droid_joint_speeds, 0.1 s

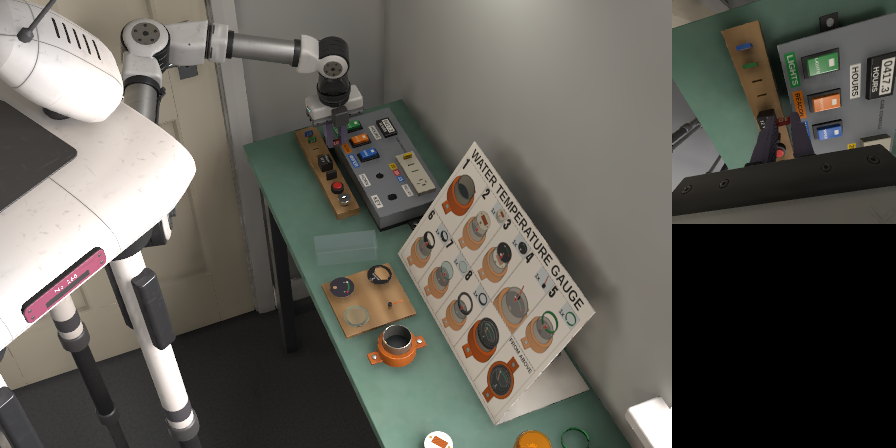R joints -48 104 101 100 77 78 -109, 758 -2 82, 0 0 -100, 87 -49 0, 18. Torso joints 613. Base. Camera -346 -982 1514, 49 44 -76, 64 -77 -3

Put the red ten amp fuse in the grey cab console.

[0.56, 0.01, -0.02, -0.39, -0.09, 0.11, -0.18, 1.00, 0.000, 0.000, 0.000, 0.00]
